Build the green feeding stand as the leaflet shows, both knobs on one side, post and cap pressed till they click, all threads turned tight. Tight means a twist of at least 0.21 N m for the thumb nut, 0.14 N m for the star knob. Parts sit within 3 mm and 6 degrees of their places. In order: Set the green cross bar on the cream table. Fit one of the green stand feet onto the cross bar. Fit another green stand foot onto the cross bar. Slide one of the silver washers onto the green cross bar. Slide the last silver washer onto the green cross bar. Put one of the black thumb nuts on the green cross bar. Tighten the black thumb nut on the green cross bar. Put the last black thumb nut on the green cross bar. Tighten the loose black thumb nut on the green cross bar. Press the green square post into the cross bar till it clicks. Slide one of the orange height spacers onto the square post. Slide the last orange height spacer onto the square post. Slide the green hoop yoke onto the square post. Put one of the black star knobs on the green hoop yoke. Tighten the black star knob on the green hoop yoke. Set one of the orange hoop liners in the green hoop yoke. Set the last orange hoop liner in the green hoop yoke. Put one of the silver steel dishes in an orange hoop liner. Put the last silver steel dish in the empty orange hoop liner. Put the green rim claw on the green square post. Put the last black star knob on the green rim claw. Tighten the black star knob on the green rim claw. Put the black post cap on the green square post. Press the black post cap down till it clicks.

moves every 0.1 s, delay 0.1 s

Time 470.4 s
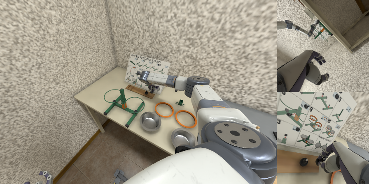C543 R525643407500600500579500561005t514535624i524554626m505556624r490543557l478542552e568575338 L389631257438485577422502438038t515480624i523427626m506427625r490460566l478460559e367568171 E469544

R494483495491497509500e507488501 L507488510502513500500
R488476491488497512500 L513484518503517500500
R482470486488497513500 L520480527503518500500
R477466481488497512500 L525479533503518500500
R473464477488497512500 L529479537503517500500
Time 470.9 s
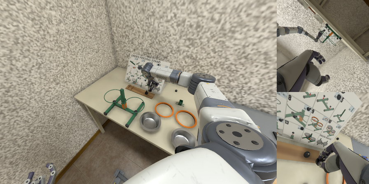C543 R518631401481596481573527562005t514535624i524554626m505556624r490543556l478542552e571569339 L397623267462481590408504462048t515484624i524422626m506422625r490460566l478460559e366566173 E469544

R472465476488497511500 L530479539502516501500
R471465475489497511500t501511496l500500499 L531480540502515500500
R470466475490497510500 L531481540502514500500e492505534
R469467474490498510500 L531481541502514500500
R469468474489498510500e492493504 L531482540502513500500
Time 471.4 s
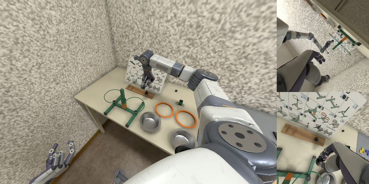C543 R502611386464585461562553558005t514535624i524554626m505556624r490543556l478542551e569566340 L415612289489476597401504490048t515484624i524422626m506422625r490460566l478460559e362569189 E469544

R469469473489497510500 L531483540502513500500
R469470473490497510500 L531483540502513500500
R468472472490498510500 L531482541502514500500
R468473472489498511500e489495504 L532483541502514500500
R468476471488497512500e491491504 L531484541502514501500
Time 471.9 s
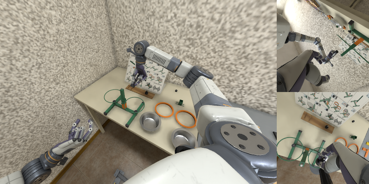C543 R484593370451567445548574548005t514535624i524554626m505556624r490543556l478542551e563563343 L433602312514472595401504516048t515484624i524422626m506422625r490460566l478460559e363570215 E469544

R468478471488497512500 L531484541502515501500
R471484472487497513500 L530484540502517500500
R475491476487497513500 L528485537503517500500
R483497483490497510500 L523488532503518500500
R489501489493498507500 L517491525503518500500
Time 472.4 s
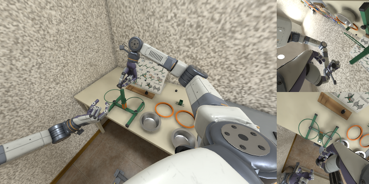C543 R468583355443541429526591531005t514535624i524554626m505556624r490543556l478542551e559566343 L451593332542468585411502545048t515484624i524422626m506422625r490460566l478460559e372564245 E469544

R495502495496499504500 L509495515502514500500
L503497507501510500500
L500499501501505500500
R500500499 L500500499
hold
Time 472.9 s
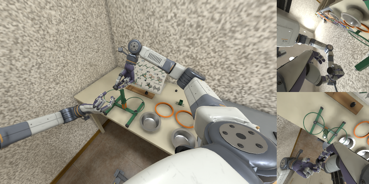C543 R466584353442534426521594527005t514535624i524554626m505556624r490543556l478542551e558567343 L455591338559466573422500563048t515484624i524422626m506422625r490460566l478460559e378562254 E469544

hold
hold
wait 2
L502498503
L505497507
L509495511501500499500
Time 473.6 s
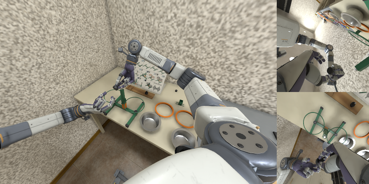C543 R466584353442534426522594527005t514535624i524554626m505556624r490543556l478542551e559567343 L455591339558465573422500562048t515484624i524422626m506422625r490460566l478460559e379562256 E469544

L511494513
L511494512501500499500
L508494510
L507495509
L506496508
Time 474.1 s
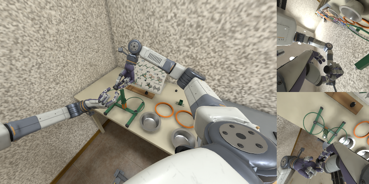C543 R466584353442534426522594527005t514535624i524554626m505556624r490543556l478542551e558567343 L460587345558464573422500562048t515484624i524422626m506422625r490460566l478460559e383563260 E469544

L506497506
L504498505
L502499503
hold
hold
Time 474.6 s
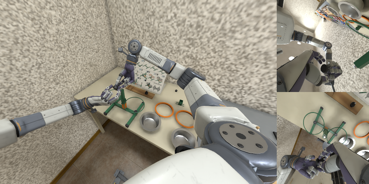C543 R466584353442534426522594527005t514535624i524554626m505556624r490543556l478542551e559567343 L462586347558464573422500562048t515484624i524422626m506422625r490460566l478460559e385563262 E469544

Rt501511497m500495498 Lt500494500i500505500m500505500
hold
Lt500495500i500505500m500505500
Lt500496500i500505500m500505500
Lt500497500i500505500m500505500
Lt500497500i500506500m500505500
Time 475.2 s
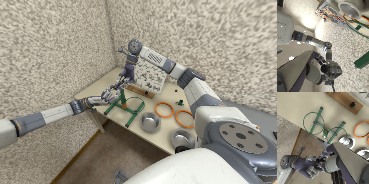C543 R466584353442534426522594527005t514535624i524554626m506556625r490543556l478542551e559567343 L463586347558464573422500562033t515477624i524429626m506429625r490460566l478460559e385563262 E469544

Lt500496500i500506500m500505500
Lt500496500i500506500m500502500
Lt500498499i500502499
Lt501492498i499504498m500504498r500500498l501500499
Lt501485496i499507497m500507497r500500497l501500497
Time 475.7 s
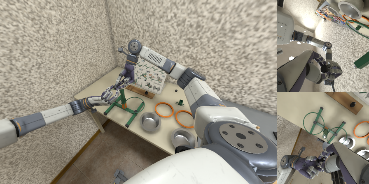C543 R466584353442534426522594527005t514535624i524554626m506556625r490543556l478542551e559567343 L463586347558464573422500562028t515476624i524434626m506433626r490460566l478460559e385563262 E469544

hold
Lr500500497l500500498
Li499507499r500500497l500500498
Lr500500497l500500498
Lr500500497l501499498
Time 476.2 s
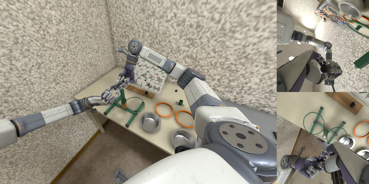C543 R466584353442534426522594527005t514535624i524554626m506556625r490543556l478542551e558567343 L463586347558464573422500562025t515474624i524435626m506433625r490460560l479460555e385563262 E469544

hold
Rt500505499i499497499m500497499 Lr500499497l500499498
Rt500501500i500499500m500499500
Rt500498500i500502500m500502500
Rt500496500i500504500m500504500 Lr499499499l500499498
Rt501490499i501514499m500511500r500499502l500499501
